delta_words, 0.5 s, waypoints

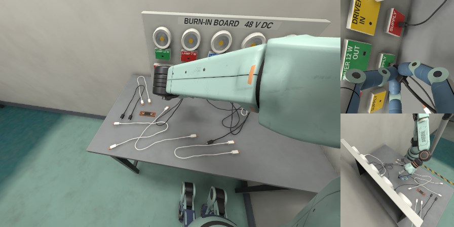R 91 366 418, 41 65 64, -35 76 -55, 6, tips 0 -8 142, 12 3 143, -12 3 144. Base. Head 10 54. Camera 1324, 0 80 59, 100 0 0

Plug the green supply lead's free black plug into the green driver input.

R left 36 up 7 away 71 ccw 22 close 6t500505497i483495490m518496490
